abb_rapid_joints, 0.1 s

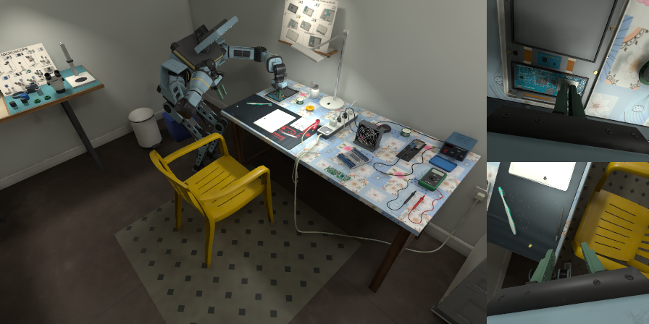R joints 109 47 -46 141 86 -114 -106, 403 -197 178, 35 7 -94, 19 -98 0, 50. L joints 119 27 -85 71 84 -91 -67, 633 187 25, 0 2 -100, 93 -36 -1, 5. Torso joints 280. Base. Camera 1331 -1533 1035, -39 64 -66, 88 47 -6
T_ROB_R: MoveAbsJ [109.1,46.8,-46.4,141.0,86.4,-113.9,-106.3], vmax, fine, tool0;
T_ROB_R: g_MoveTo 50.4;
T_ROB_L: MoveAbsJ [119.0,26.9,-85.5,71.4,83.7,-91.1,-67.0], vmax, fine, tool0;
T_ROB_L: g_MoveTo 4.5;
Set_torso [280.2];
Set_base [0.0,0.0,0.0];

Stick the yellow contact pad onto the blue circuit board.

T_ROB_L: MoveAbsJ [119.3,26.9,-85.2,71.5,83.9,-91.6,-67.0], vmax, fine, tool0;
T_ROB_L: g_MoveTo 7.3;
Set_base [0.0,0.1,0.0];
